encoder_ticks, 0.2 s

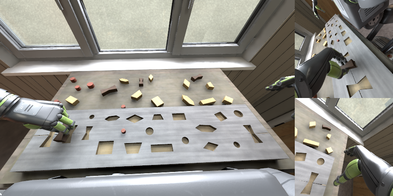R joints 114 113 -75 126 -89 91 -159, 278 -470 161, 1 0 -100, 99 -16 1, 96, tips 15 -12 123, 21 106 124, 4 106 125, -13 107 122, -28 104 102. L joints 87 101 -72 134 132 -79 -56, 232 282 92, 1 0 -100, 1 100 0, 10, tips 15 -33 124, 23 -58 126, 5 -59 125, -10 -43 56, -22 -42 51. Torso joints 242. Base. Head -2 51. Camera 94 -3 426, 63 -3 -78, -4 -100 0
3343,3334,1196,3484,1030,3078,244,96,15,-12,123,21,106,124,4,106,125,-13,107,122,-28,104,102,3039,3192,1232,3575,3545,1151,1412,10,15,-33,124,23,-58,126,5,-59,125,-10,-43,56,-22,-42,51,242,0,0,2048,2022,2630

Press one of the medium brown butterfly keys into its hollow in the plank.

3343,3334,1196,3485,1030,3078,244,96,15,-12,123,21,106,124,4,106,125,-13,107,122,-28,104,102,3035,3192,1229,3577,3540,1155,1412,0,17,-58,114,21,-44,120,5,-49,120,-10,-42,56,-21,-41,51,242,0,0,2048,2022,2630
